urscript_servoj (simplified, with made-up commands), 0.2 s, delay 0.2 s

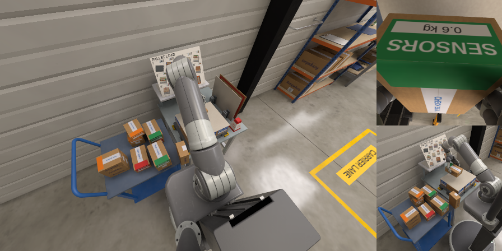R joints 2 56 -24 71 -22 99 28, 585 -191 295, -47 -4 -88, 13 -99 -3, 109, tips 0 -68 176, 30 64 178, 0 64 178, -30 64 178. Torso joints 845. Base. Camera 6 127 1003, 51 -24 -82, -42 -91 0
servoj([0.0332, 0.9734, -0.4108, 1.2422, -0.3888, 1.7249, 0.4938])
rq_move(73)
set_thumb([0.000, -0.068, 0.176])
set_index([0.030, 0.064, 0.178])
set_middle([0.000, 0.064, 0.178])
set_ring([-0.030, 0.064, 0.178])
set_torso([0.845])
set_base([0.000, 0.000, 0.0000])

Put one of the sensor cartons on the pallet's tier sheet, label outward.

servoj([0.1240, 1.1953, -0.4247, 0.9748, -0.4341, 1.8857, 0.4797])
rq_move(98)
set_thumb([0.000, -0.045, 0.177])
set_index([0.030, 0.050, 0.178])
set_middle([0.000, 0.049, 0.178])
set_ring([-0.030, 0.049, 0.178])
set_base([0.000, 0.000, -0.0001])
